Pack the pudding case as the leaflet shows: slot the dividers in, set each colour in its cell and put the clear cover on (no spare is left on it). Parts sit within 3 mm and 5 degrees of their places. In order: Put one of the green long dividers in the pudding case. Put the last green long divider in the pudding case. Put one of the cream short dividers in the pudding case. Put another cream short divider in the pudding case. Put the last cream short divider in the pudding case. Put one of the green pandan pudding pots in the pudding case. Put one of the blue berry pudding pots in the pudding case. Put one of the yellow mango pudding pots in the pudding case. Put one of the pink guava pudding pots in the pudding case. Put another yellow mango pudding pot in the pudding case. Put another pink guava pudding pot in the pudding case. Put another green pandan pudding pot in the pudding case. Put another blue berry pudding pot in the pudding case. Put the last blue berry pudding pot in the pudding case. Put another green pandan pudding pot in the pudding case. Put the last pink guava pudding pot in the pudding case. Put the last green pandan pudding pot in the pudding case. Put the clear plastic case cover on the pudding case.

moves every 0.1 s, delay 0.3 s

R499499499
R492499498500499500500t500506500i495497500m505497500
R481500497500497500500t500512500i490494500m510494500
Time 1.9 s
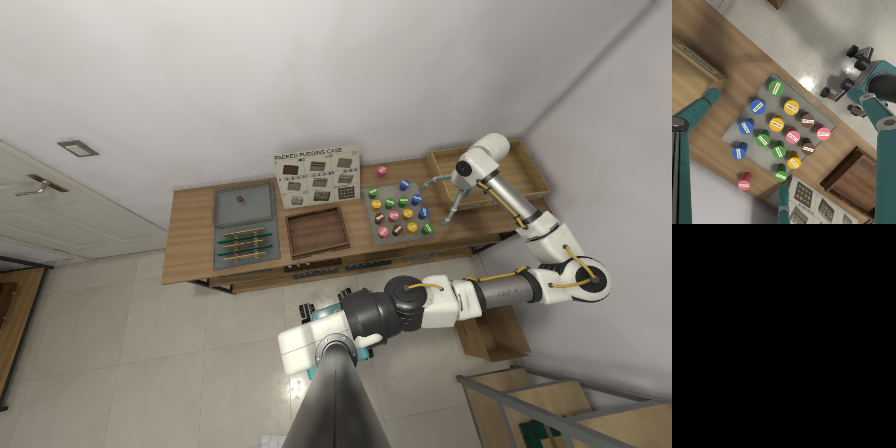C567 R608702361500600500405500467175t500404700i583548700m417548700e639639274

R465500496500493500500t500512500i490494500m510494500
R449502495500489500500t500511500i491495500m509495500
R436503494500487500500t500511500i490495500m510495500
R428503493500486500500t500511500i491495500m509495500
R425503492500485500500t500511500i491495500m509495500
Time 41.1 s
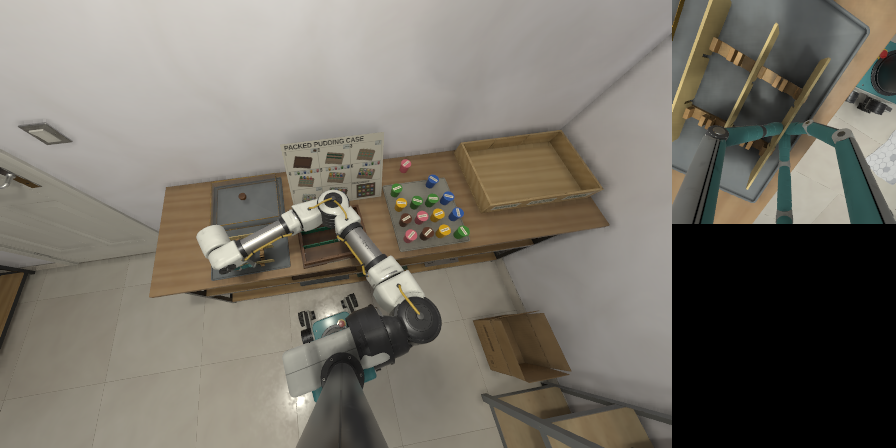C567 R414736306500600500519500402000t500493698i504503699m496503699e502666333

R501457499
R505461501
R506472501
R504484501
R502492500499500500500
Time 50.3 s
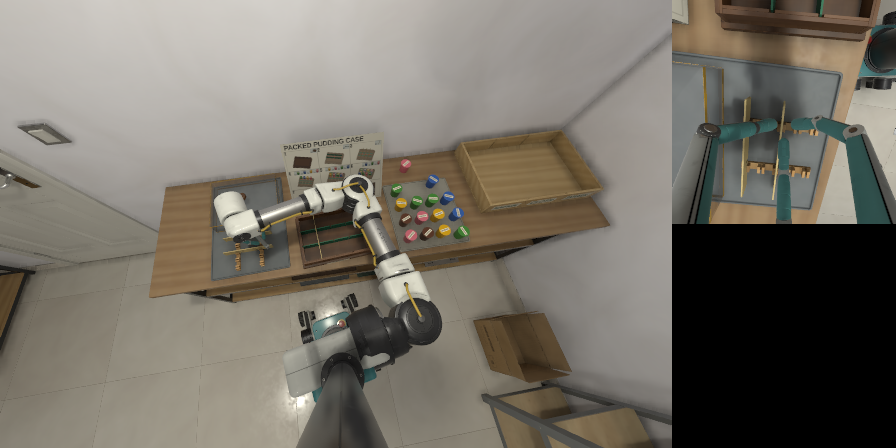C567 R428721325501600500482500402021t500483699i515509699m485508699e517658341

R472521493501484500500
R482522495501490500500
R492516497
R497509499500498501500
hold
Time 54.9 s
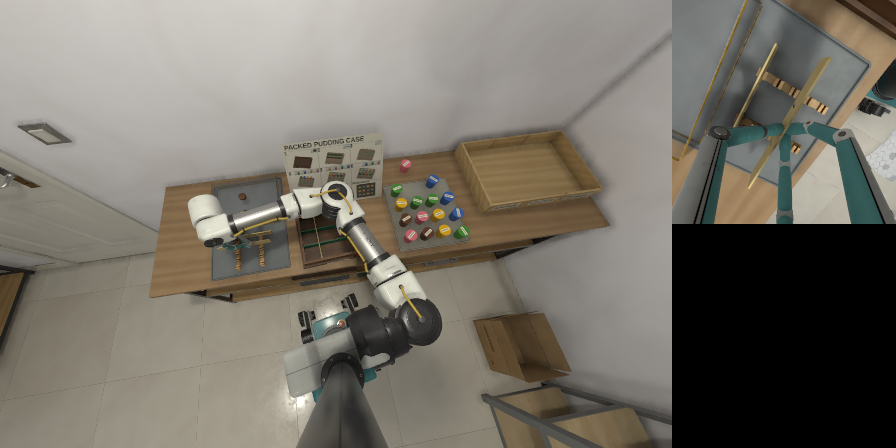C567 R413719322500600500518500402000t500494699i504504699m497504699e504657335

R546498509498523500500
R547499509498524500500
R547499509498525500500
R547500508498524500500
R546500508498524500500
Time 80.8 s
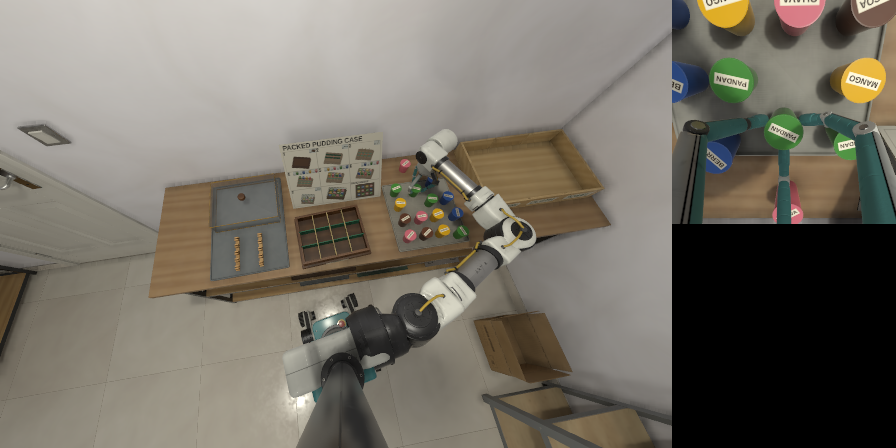C567 R594732394500600500407500536044t500471699i525514699m476514699e627660307

R492463496
R492474496i489494497m512493496
Rt500508498
Ri488494497
Ri488494497
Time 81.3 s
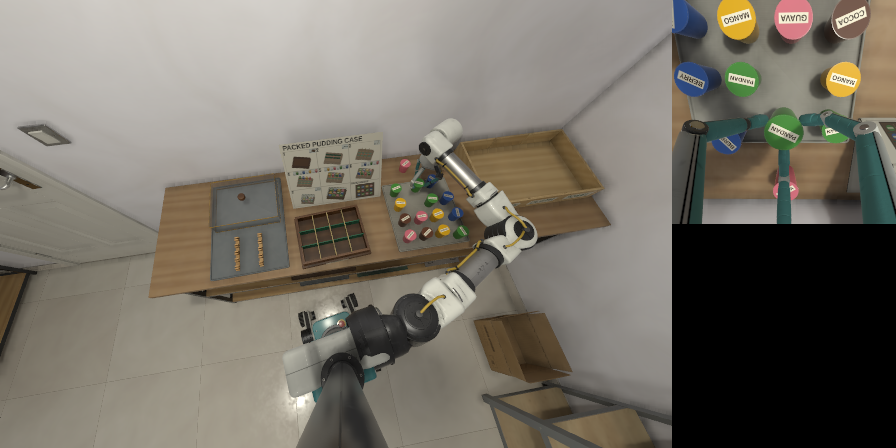C567 R593719394501600500407501536044t500471699i525514699m476514699e626658308

hold
Rt500509498i487493496m513492496
R497497498
R490493495500499500500
R479490492500498500500m513493496
R463490486500496500500
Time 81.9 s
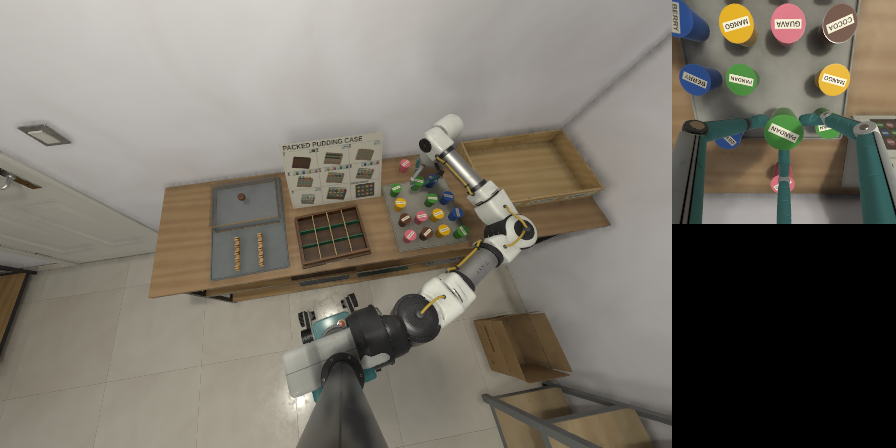C567 R592716393501600500407501536043t500471698i524514699m476514699e626657308

R449492482500495500500
R438495478500493500500e492500510
R433497476500492501500
R431498474500491501500
R430499473500491501500
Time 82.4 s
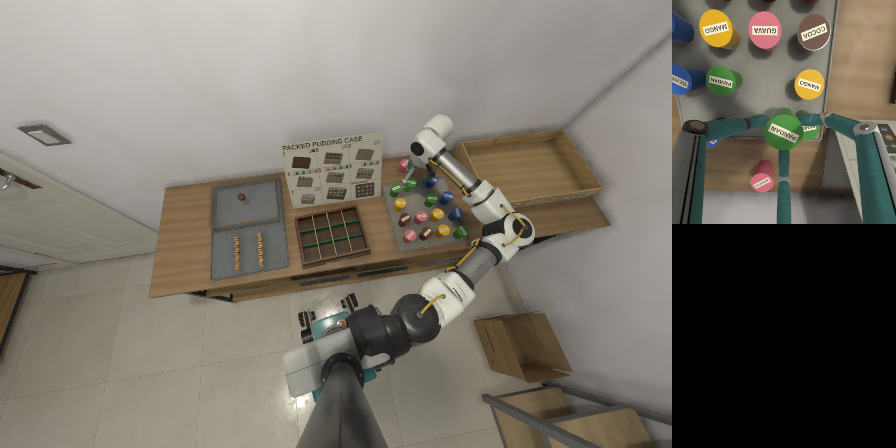C567 R580713389501600500405501532043t500471698i524514699m476514699e625657310

R430499474500491501500
R430499474499492500500
R431498474499492500500e473502526
R431498474500491500500
R430498474500491501500
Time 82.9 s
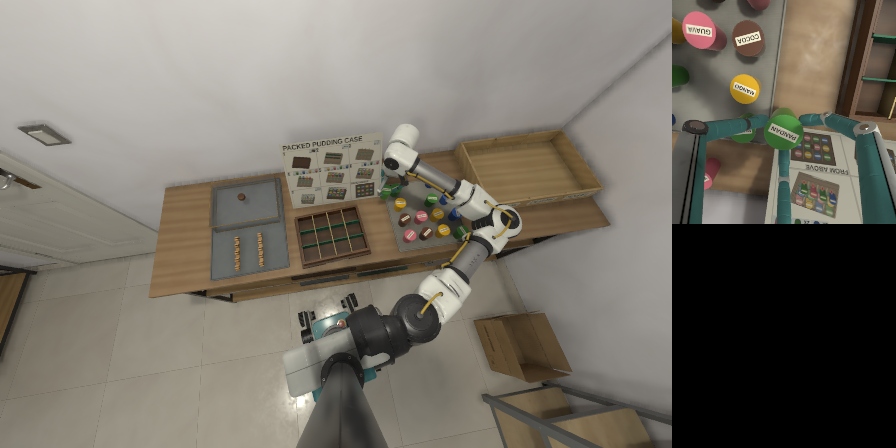C567 R552714380500600501402500520043t500471698i524514699m476514699e619658317

R430498474500491501500
R430499474500492501500
R430498474500492500500e457502528
R431498474500491500500
R431498474500491501500
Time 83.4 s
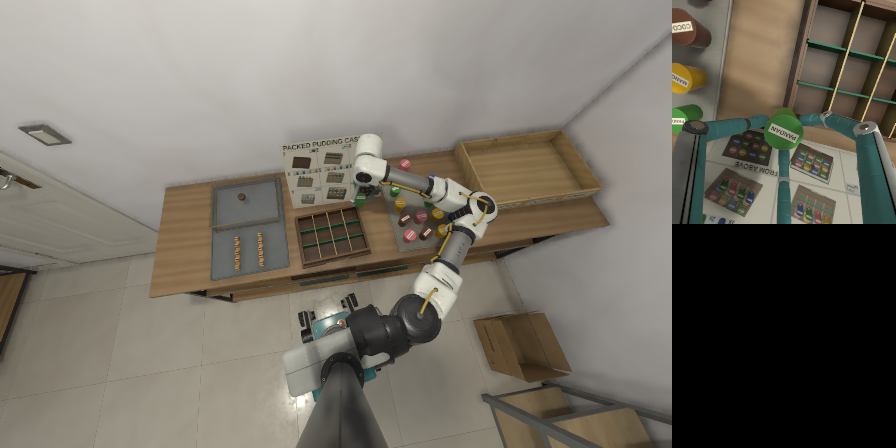C567 R525714370500600500400500508043t500471698i524514699m476514699e606660328

R431499474500491501500e448500524
R430499474500491501500e446489522
R430498474500492500500e444486520
R432500475500492500500e444489516
R438510477500493500500
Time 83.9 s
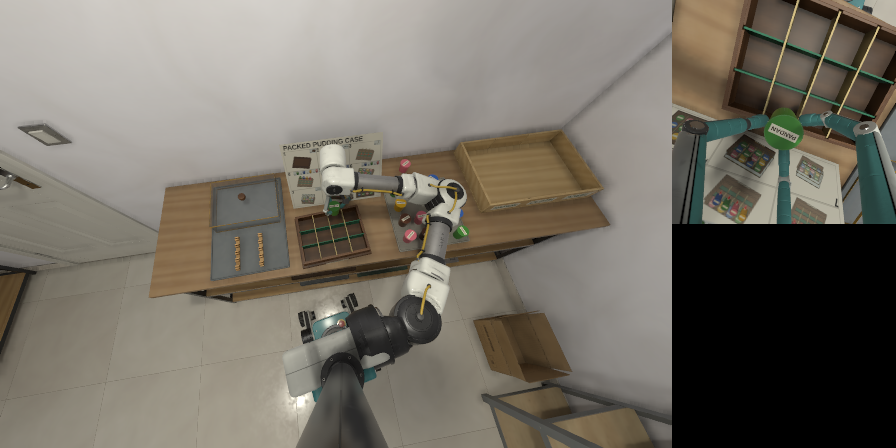C567 R498714360500600500400500496043t500471698i524514699m476514699e587660339

R447522480500493501500
R465532486
R482535492
R494532496
R498526498
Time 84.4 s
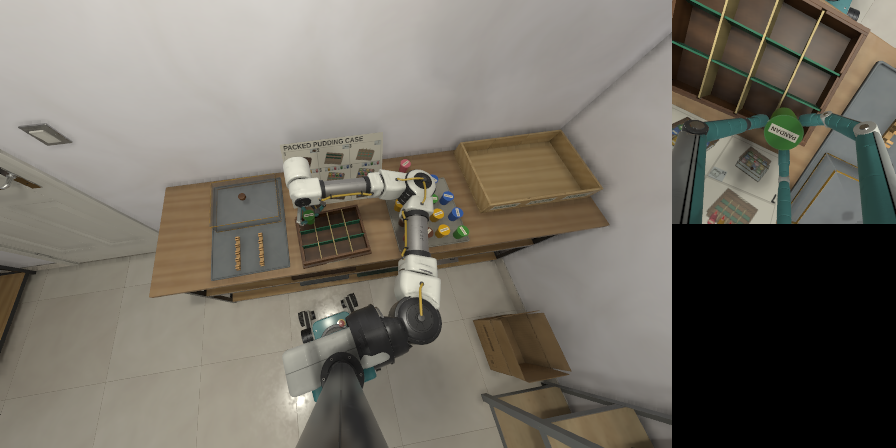C567 R473718351500600500401500485043t500471698i524514699m476514699e565658346

R499517498
hold
hold
hold
hold
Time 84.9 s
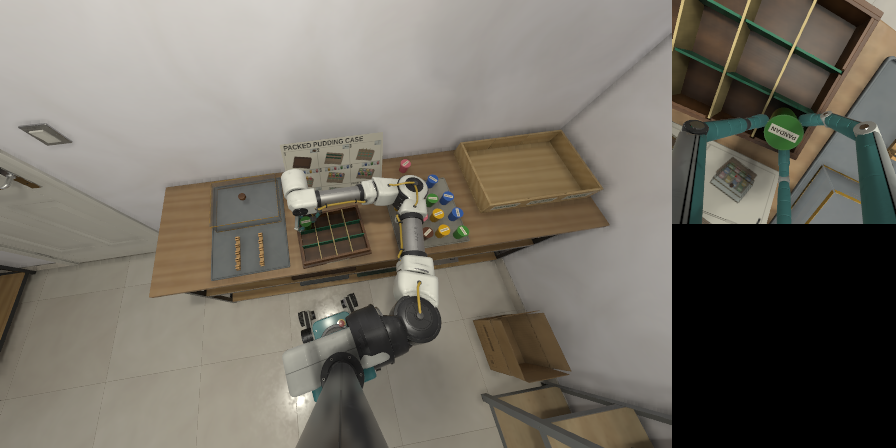C567 R470729350500600500401500484043t500471698i524514699m476514699e562665346

hold
Rt500506499i490495498m510495498
R500498499t500502499i497498499m503498499
R500497499t500499500i501500500m499500500
R500495499t500499500i501501500m499501500
R499486499t500498500i501501500m499501500
R503477499t500498500i502501500m498501500
R518473502500501499500t500495500i504502500m495503500
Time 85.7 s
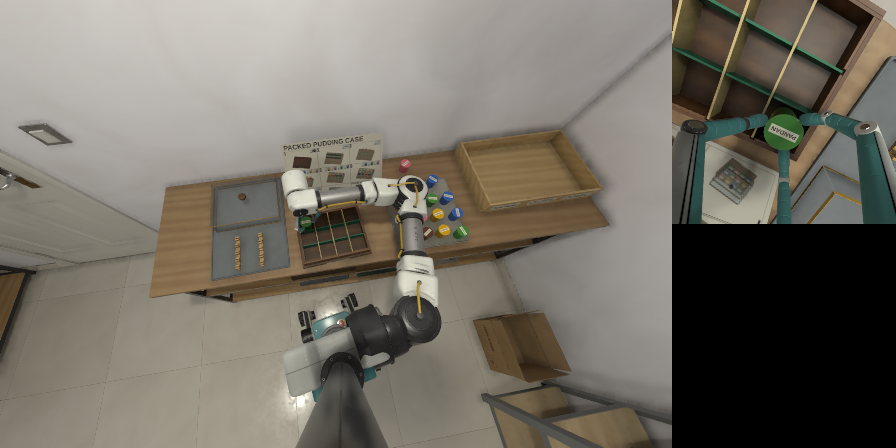C567 R470730350500600500401500484046t500470698i526515699m475514699e562666346

R537476506500503499500i504502500m495503500
R554484511500504500500t500497501e552490490
R564491512500505500500
R569496513500505500500
R571498513500505499500
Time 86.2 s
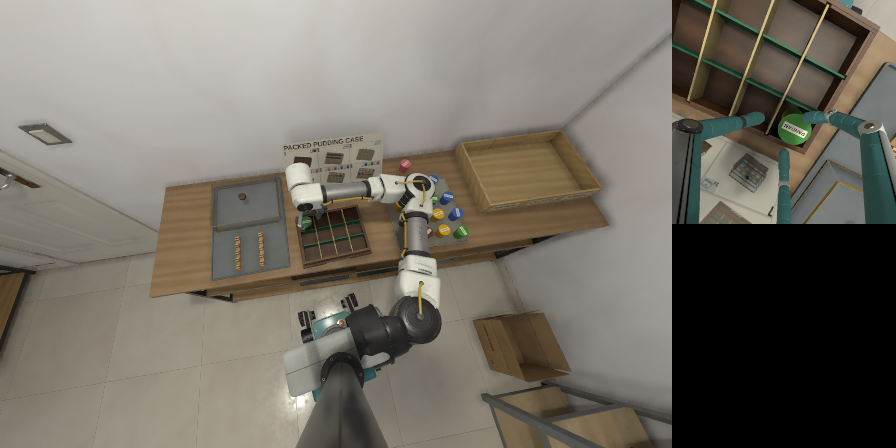C567 R477722352500600500401500486057t500464699i530517699m470518699e566662346

R571499513500505499500
R571499513500505499500
R571499513500505499500
R571499513500505499500e556495463
R571498513500505500500e552493461
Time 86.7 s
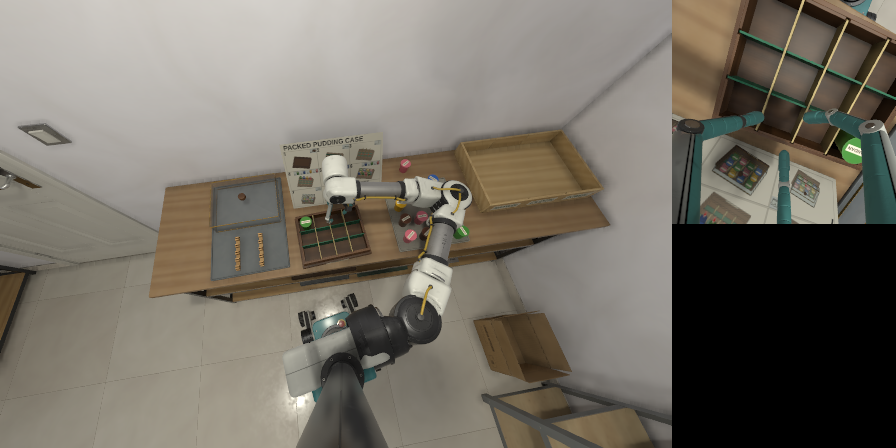C567 R505720357500600500400500493059t500464699i531517699m469518699e591660338

R570498514500505500500
R570498514500505500500
R571499514500505499500
R571499513500505499500
R571499513500505499500
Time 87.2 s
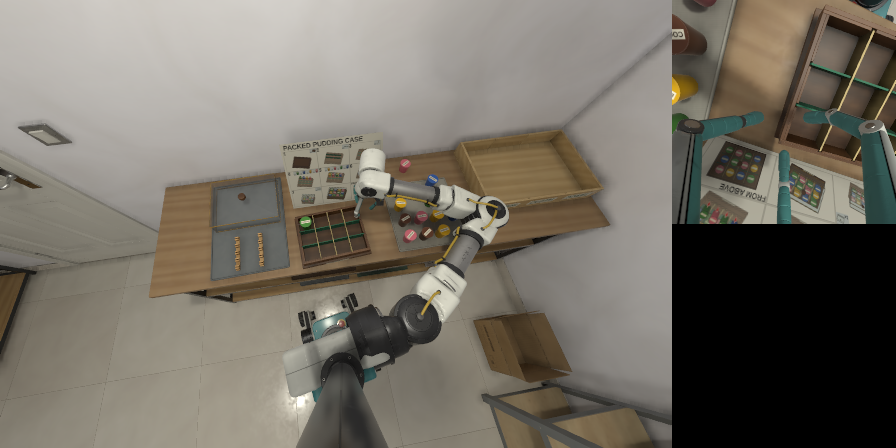C567 R530720363499600500400499499059t500464699i531517699m469518699e613658324

R571498513500505499500
R571498513500505499500
R571498513501505499500
R571499513501506500500
R571499513501506500500
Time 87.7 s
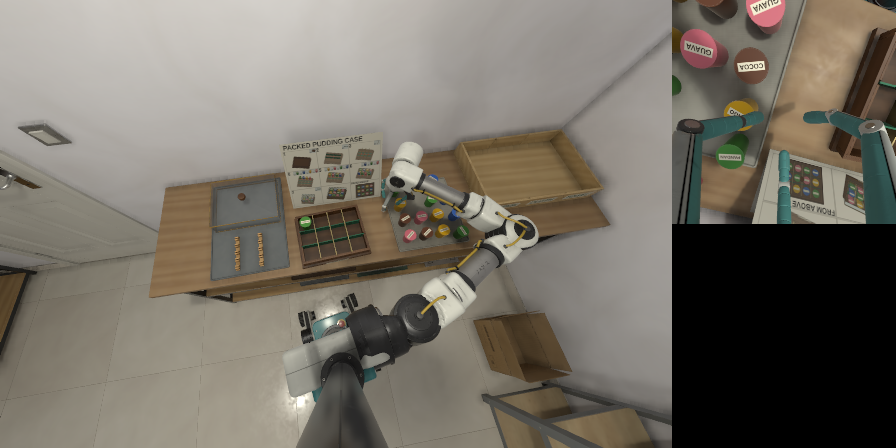C567 R561720370500600500400500507059t500464699i531517699m469518699e627657308

R571498514500506500500
R571498514500505499500
R571498513500505499500
R571498513501505499500
R571499513501505499500
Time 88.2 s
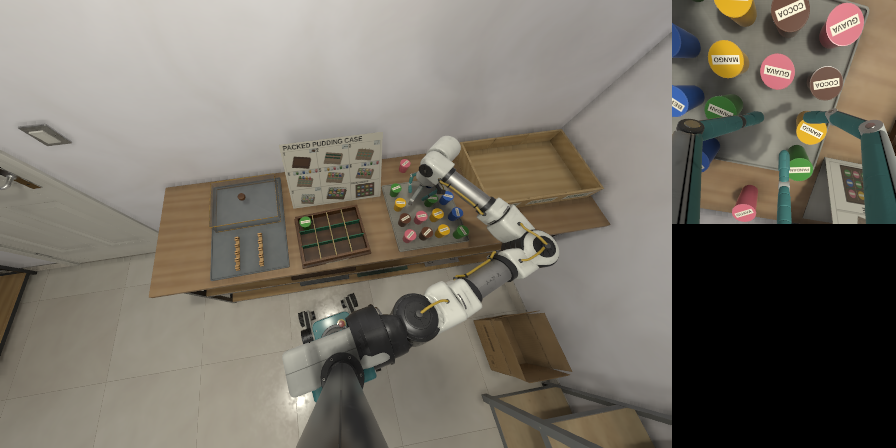C567 R590720376499600500401499515059t500464699i531517699m469518699e634655296

R568501513501505499500
R562504512500505499500
R548509508
R532512505
R516510502
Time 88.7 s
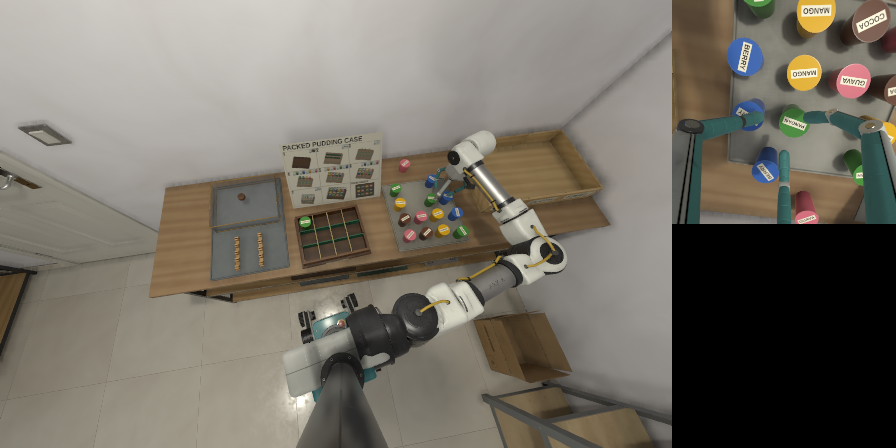C567 R618721382499600500402499521059t500464699i531517699m469518699e636654291

R506505500
hold
hold
hold
R500506499
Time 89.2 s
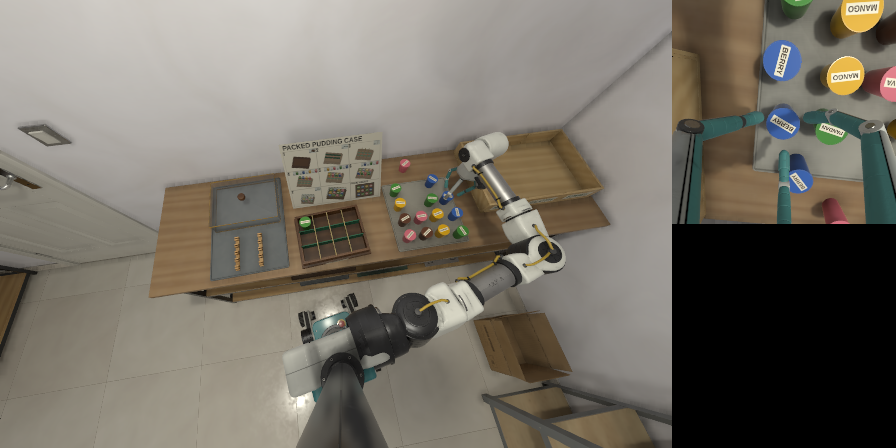C567 R629725384500600500403500523059t500464699i531517699m469518699e636655291

R500514499501501500500
R500519499
R500519498
R499513498
hold
hold
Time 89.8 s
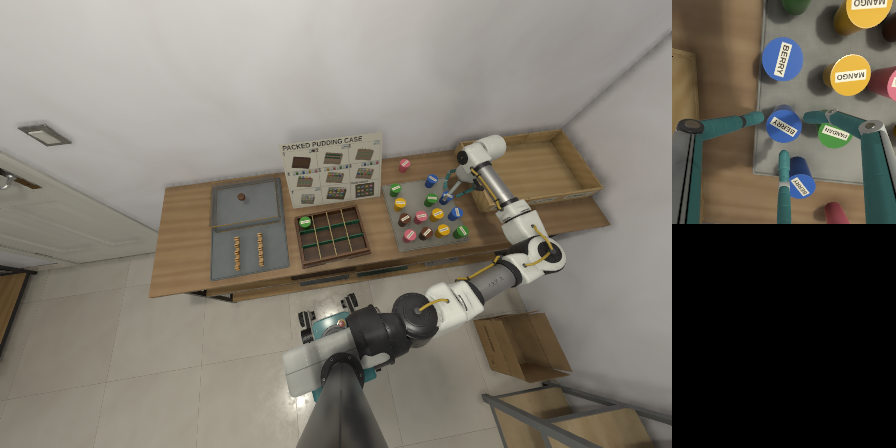C567 R629728384500600500403500524059t500464699i531517699m469518699e636655291

hold
hold
Rt500505500i496498500m504498500
hold
Rt500505500m504497500
Rt500501500i500500501m500499500
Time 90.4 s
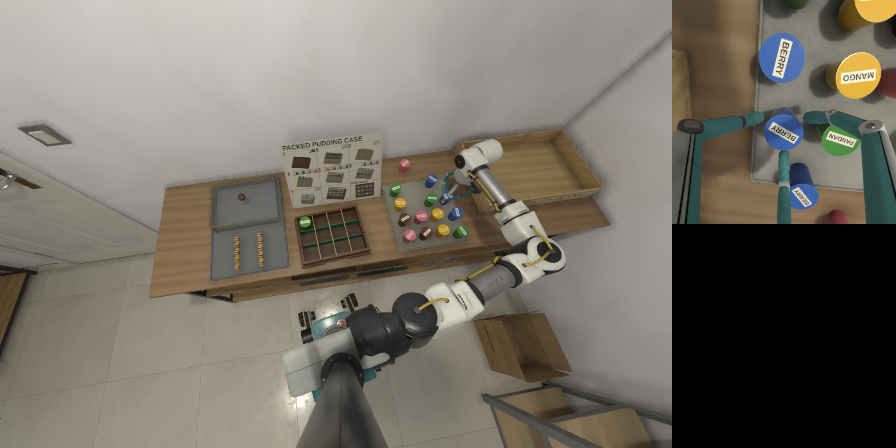C567 R629732384500600500403500524058t500464699i531517699m469518699e636655291

Rt500505499i495497499m506497499
Rt500509498i489494498m511494498
Rt500512497i486492496m514492496
hold
R499493499t500509498i488493497m512493497
R499484499t500508498m511493497
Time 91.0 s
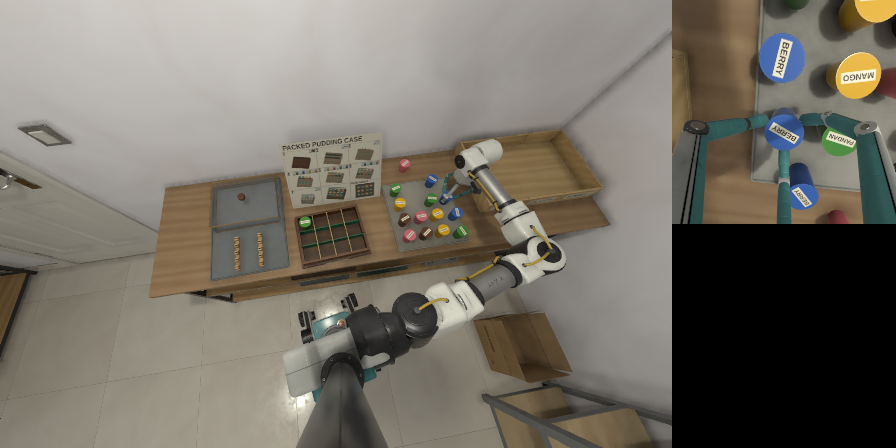C567 R629732384500600500403500524045t500471699i525515699m475515699e636655291

R498471499500500499500i489493497
R497460498i489494497m510494497
R495457497
R492463497
R492474497
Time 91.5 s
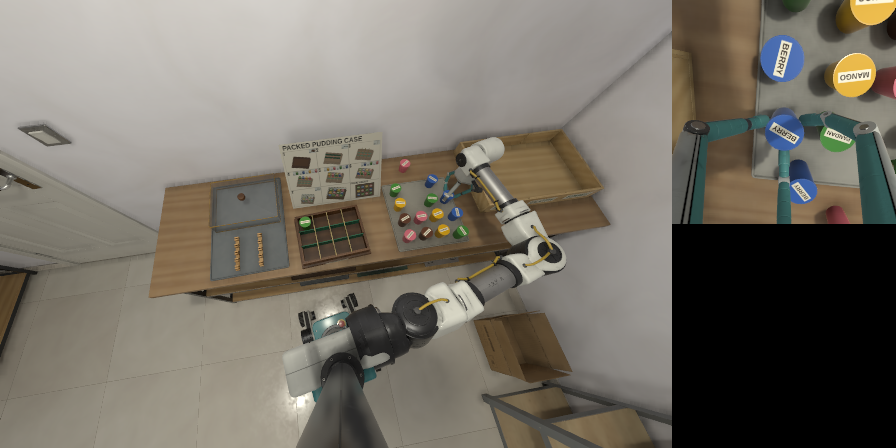C567 R629729384500600500403500524043t500472699i525514699m476514699e636655291

hold
R497493498
hold
hold
R489493497500499500500
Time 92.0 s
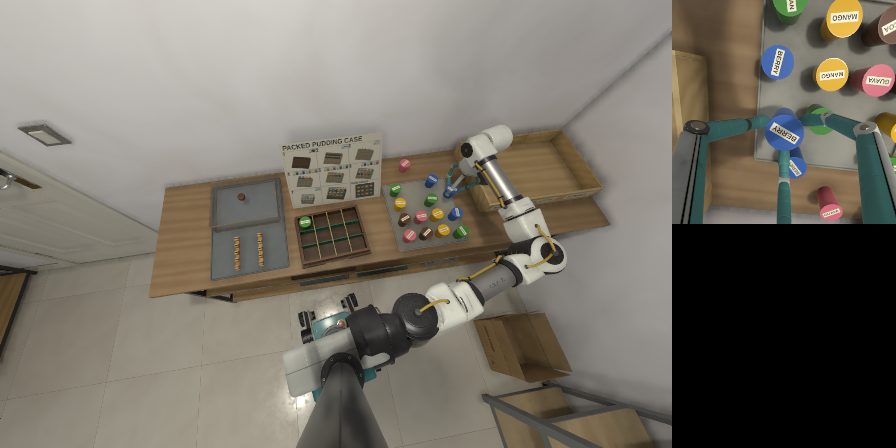C567 R627716384501600500403501524043t500472698i524515699m475514699e636654291

R477489494500498500500
R459489491500496500500
R445492487500495500500
R435496485500494501500
R429498484500493501500
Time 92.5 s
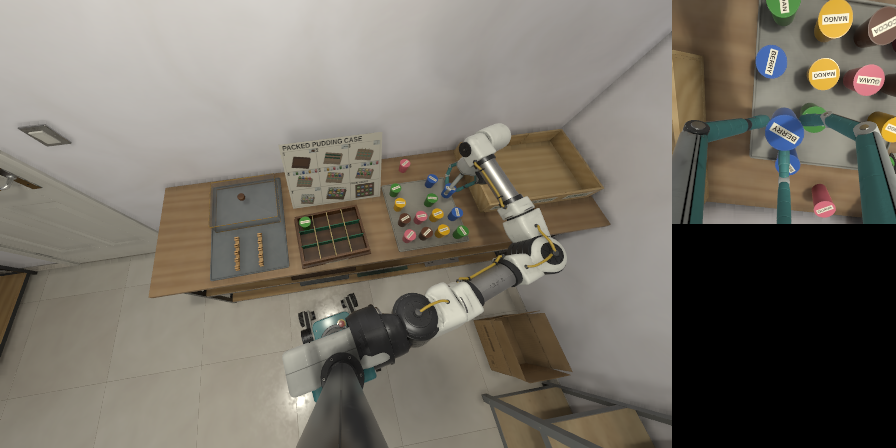C567 R623714383501600500403501523043t500472698i524515699m475514699e636654291

R427498483500492501500
R426498483499492501500
R426498483499492501500
R426498483499493501500
R427498483500493500500e485504526
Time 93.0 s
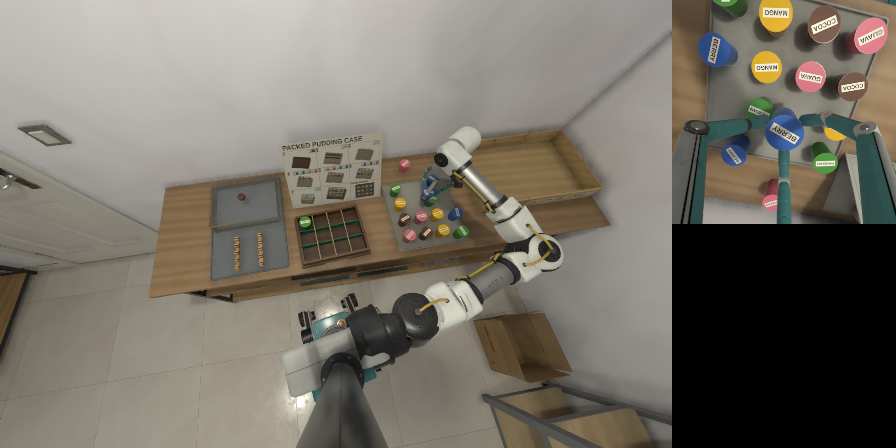C567 R597713377501600501401500514043t500472698i524515699m475514699e635654293

R427499483500492500500
R427498484500492500500
R426499484500492501500
R426498484500492501500t500507499i489493497m512494497
R427498483500492501500
